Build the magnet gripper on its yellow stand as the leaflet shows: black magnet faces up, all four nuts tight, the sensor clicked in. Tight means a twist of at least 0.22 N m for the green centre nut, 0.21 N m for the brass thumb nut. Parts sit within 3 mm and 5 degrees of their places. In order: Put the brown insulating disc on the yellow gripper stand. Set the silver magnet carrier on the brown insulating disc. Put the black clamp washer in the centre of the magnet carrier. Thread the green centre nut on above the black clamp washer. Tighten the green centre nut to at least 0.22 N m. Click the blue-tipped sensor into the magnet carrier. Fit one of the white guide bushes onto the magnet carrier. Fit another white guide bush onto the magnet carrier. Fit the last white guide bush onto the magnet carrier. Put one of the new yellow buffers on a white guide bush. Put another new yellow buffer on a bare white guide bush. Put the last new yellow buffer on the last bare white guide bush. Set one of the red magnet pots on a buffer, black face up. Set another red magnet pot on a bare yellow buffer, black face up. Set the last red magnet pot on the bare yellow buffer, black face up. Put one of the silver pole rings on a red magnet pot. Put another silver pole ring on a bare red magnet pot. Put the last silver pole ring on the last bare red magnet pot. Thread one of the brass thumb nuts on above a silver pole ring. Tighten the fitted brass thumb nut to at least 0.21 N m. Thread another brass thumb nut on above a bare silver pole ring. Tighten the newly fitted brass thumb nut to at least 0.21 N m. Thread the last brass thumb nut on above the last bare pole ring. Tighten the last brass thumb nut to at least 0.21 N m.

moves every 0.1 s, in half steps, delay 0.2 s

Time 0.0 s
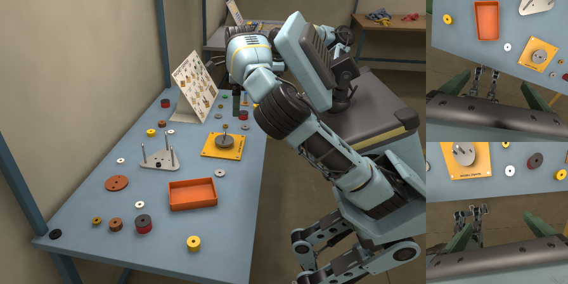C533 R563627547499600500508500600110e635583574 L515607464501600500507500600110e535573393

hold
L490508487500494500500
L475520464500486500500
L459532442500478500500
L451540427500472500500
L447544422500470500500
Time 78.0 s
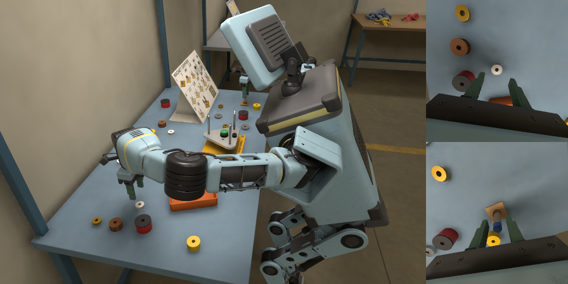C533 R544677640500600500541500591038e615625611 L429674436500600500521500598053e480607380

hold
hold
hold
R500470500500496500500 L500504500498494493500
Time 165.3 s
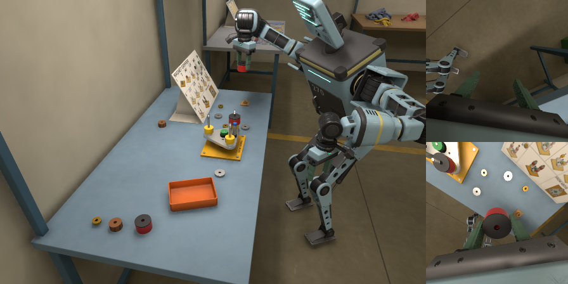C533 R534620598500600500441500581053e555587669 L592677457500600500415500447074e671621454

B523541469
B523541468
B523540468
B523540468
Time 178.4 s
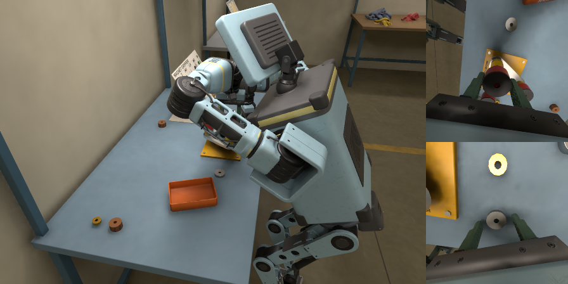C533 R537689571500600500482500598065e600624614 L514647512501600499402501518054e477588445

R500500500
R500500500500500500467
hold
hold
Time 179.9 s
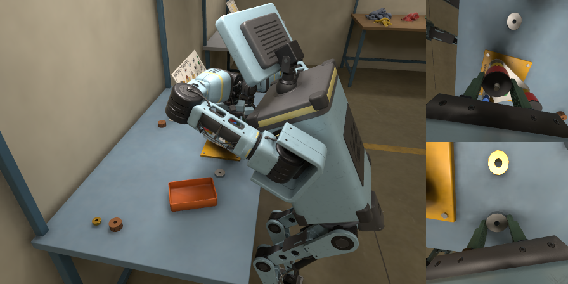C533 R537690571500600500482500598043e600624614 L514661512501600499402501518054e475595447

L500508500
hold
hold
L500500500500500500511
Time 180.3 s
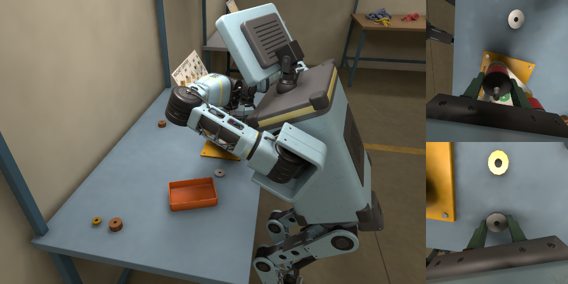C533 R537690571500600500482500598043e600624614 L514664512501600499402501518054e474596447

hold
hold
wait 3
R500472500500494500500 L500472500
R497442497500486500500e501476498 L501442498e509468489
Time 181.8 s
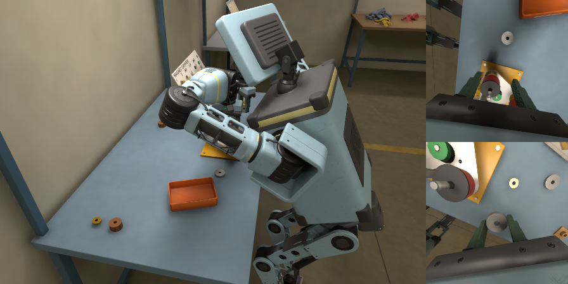C533 R532656562500600500447500585043e588609612 L508656497501600500401501514065e470594428

R458446431499466502500 L481582447499494502500e484536462
R458464431497468500500 L482584452500494500500e486538463
R470494451498480499500 L487570462
R487518474500490500500 L491548473500498500500
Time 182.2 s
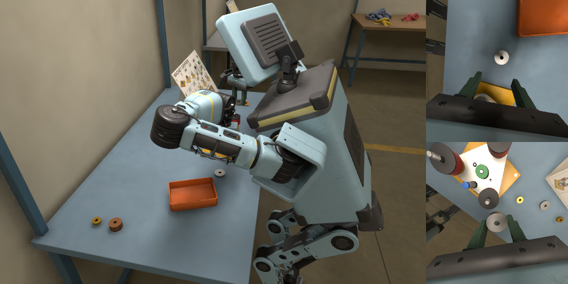C533 R525644550500600500430499571043e575600607 L505671485500600500401500511065e467600421

R496518492 L496524486
hold
hold
hold
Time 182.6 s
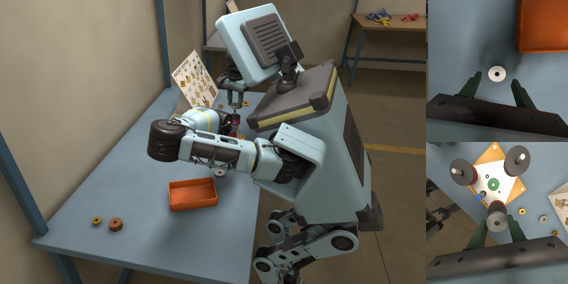C533 R521645543500600500423500563043e567599604 L503683479500600500400500509065e465606415

hold
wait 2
R500508500 L500518500
R500514500 L498534499
R500516500 L500538500
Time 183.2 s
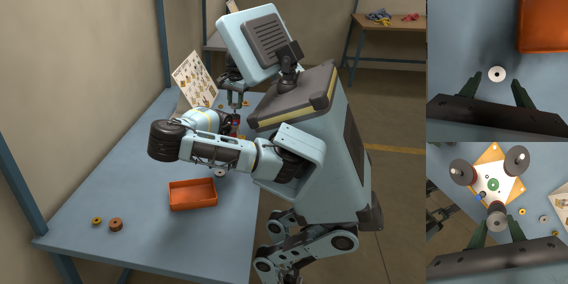C533 R521645543500600500423500563043e567599604 L502684479500600500400500509065e464607416

R500512500 L500532500502498501467
R502510501 L500518500
R502508501 L501506498500500500500
R500506500
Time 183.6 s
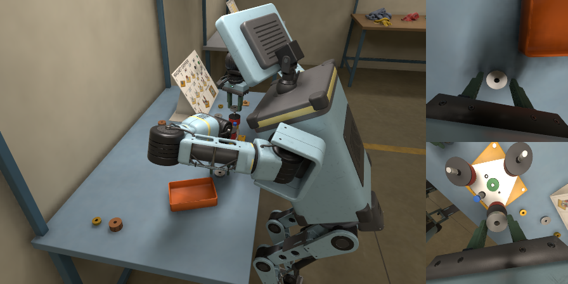C533 R520648543500600500423500564043e567601604 L502690479500600500400500508044e464611417

hold
hold
hold
R501518498
R501536498
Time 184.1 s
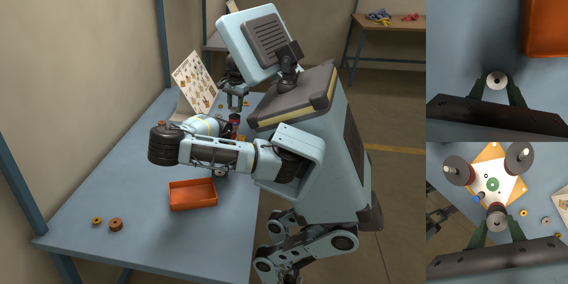C533 R520649543500600500423500564043e567601604 L502690479500600500400500509042e464611417

R500534500
R500520500
R500510500
hold
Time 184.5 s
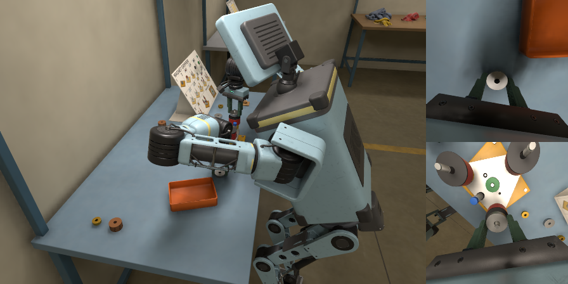C533 R521655543500600500423500563043e566604605 L503690479500600500400500509042e464611417

hold
R500500500500500500512
hold
hold
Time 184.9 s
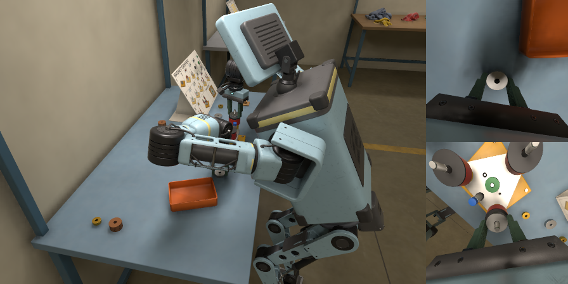C533 R521656543500600500423500564043e566604605 L503690479500600500400500509042e464611417

hold
hold
hold
R500472500e505480497 L499472502
R498446506 L500442503
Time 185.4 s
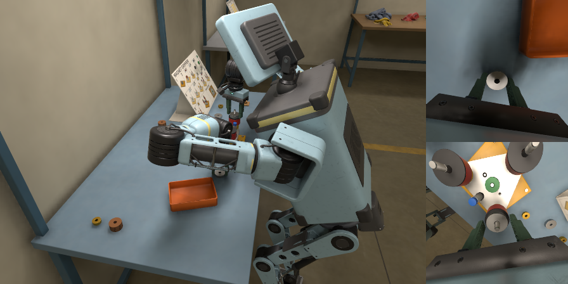C533 R521656543500600500423500564055e566604605 L503690479500600500400500509042e464611417

R490446528 L504418511e511448493
R483462556500500500509 L508406519e516438503
R476482581 L511402532
R472502593 L514406540
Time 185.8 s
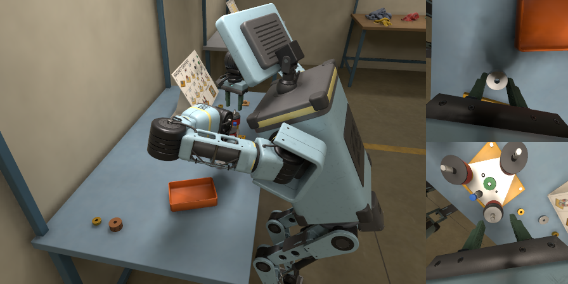C533 R519647547500600500423500563055e568601605 L503677480500600500400500509042e465605416

R471516594 L518412548
R472522593 L519418556
R472530593e522520510 L523426564
R473538591 L527434572
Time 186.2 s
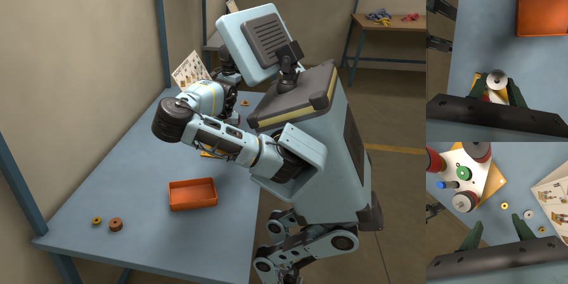C533 R513647566500600499423500563064e576605609 L506657490500600500400500509042e469593421

R474542587503500500500 L529448579e534470576
R474550584 L527464581e535476574
R477560577 L519494559
R480570566 L511518532501500498500
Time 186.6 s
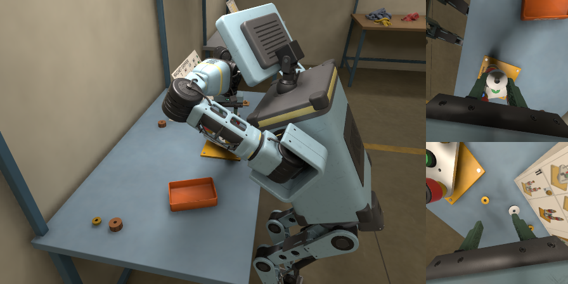C533 R507655586500600500423500563064e579610611 L512644506500600500400500509042e475586436

R483580550 L504518511
R487588536
R495578519e499520502 L500500500
R499556507e497512500
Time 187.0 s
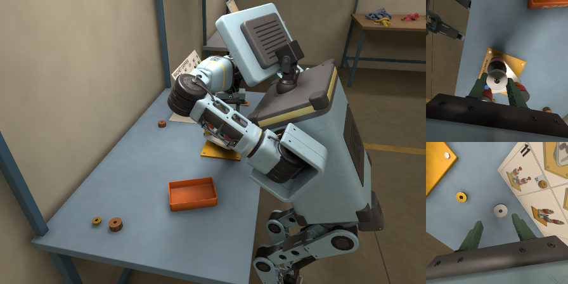C533 R503674600501600500423500564064e579619612 L514646512501600500400501509042e478586444

R499528502
R500510500
hold
hold
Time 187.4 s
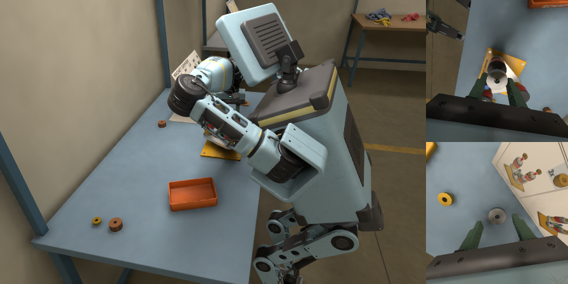C533 R503682601500600500423500564064e578620612 L514646512501600500400501509042e478586444

L500500500
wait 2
R500516500 L500508500
R502534501 L500518500
R502540501 L502520501
R500532500 L500514500
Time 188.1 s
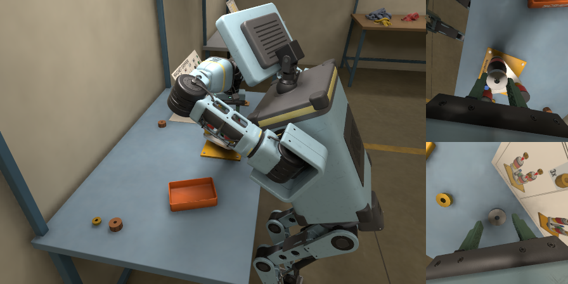C533 R503685601500600501423500564064e578622612 L514648512501600500400501509042e477587444

R500518500 L500508500
L500502500
R500500500
R500500500500500500468
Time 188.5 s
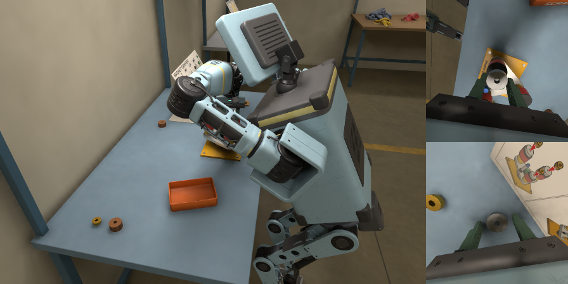C533 R503689601500600501423500564064e578624612 L514650512501600500400501509042e477588445

hold
hold
hold
hold
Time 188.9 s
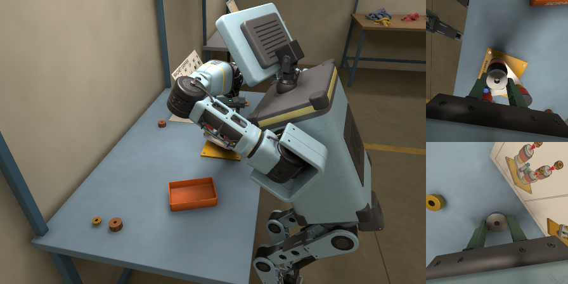C533 R503689601500600501423500564043e578624612 L514650512501600500400501509042e477588445

hold
L500518500
L500536500
L500534500
L500520500
R500500500 L500522500
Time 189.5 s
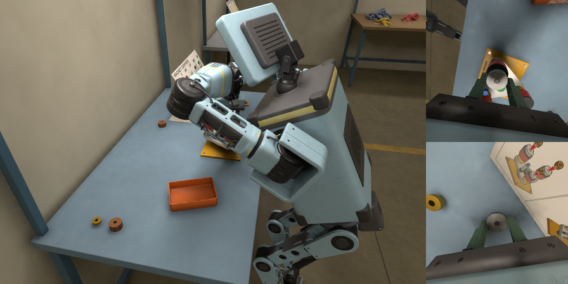C533 R503689601500600501423500564043e578624612 L514654512501600500400501509042e476590446

hold
hold
L498508499
L498496499
L500484500
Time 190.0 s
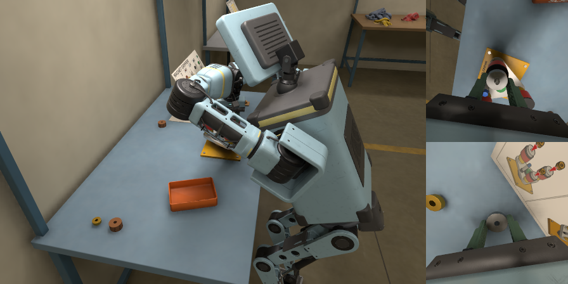C533 R503689601500600501423500564043e578624612 L514654512500600501400500509042e476590446

L501474498
L501480498
hold
hold
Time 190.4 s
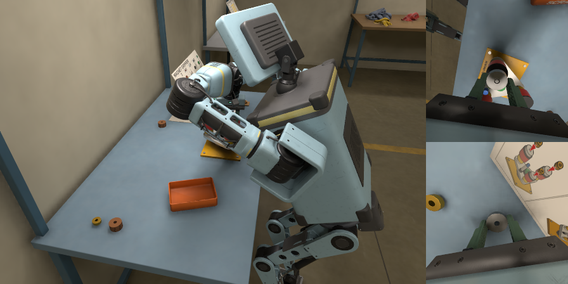C533 R503689601500600501423500564043e578624612 L514651512501600500400501509042e477589445

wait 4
L499498502
L499498502497500500500
hold
L500500500500500500500
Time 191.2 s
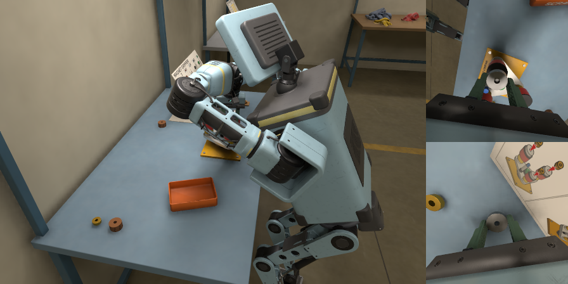C533 R503689601500600501423500564043e578624612 L514650512501600500400501509042e477589445

hold
hold
L500518500
L500536500e498510506
